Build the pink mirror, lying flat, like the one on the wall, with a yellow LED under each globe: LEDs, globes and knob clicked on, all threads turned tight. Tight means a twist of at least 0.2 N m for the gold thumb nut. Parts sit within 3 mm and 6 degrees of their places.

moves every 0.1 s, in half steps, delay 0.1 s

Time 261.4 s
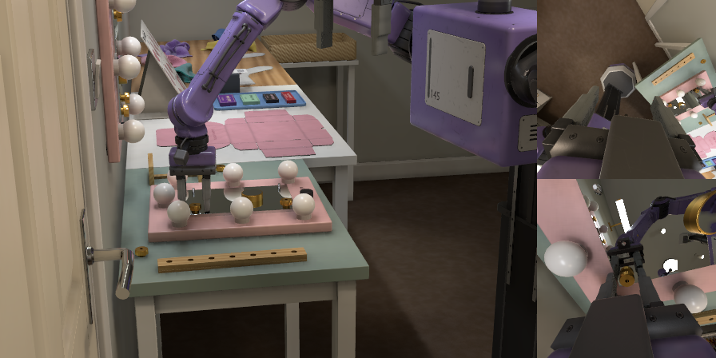C518 R459654682500600500600500501039e512540711 L531553575500600500427500568094e605516539

R501460504
R503434526
R503418549500498500504
R506428562500486500500
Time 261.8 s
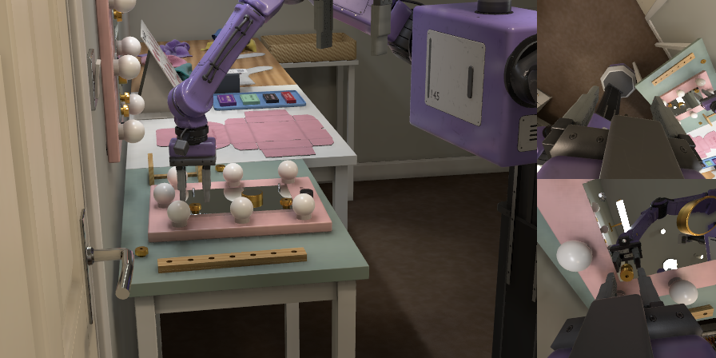C518 R459646685500600500600500502041e515535714 L531553575500600500427500568094e605516539

R507452568500470500500
R510476579501458498500e523494577
R510490594501452498500
R510496610501450498500
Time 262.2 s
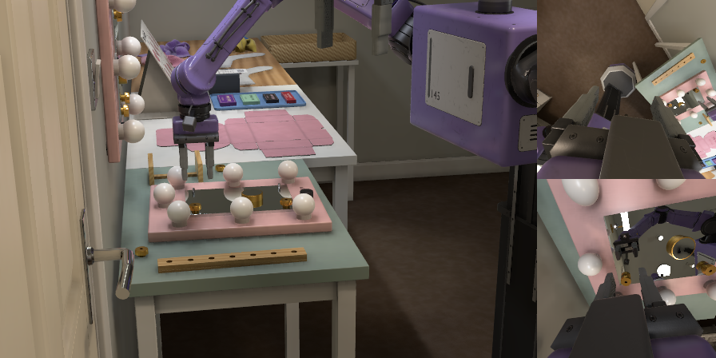C518 R460640695500600500599500517043e518531721 L531553575500600500427500568094e605516539

R510498623500448500500
R513500630500448500500e541522600
R514500632500448500500e546528599
R514502632500448500500e549534596
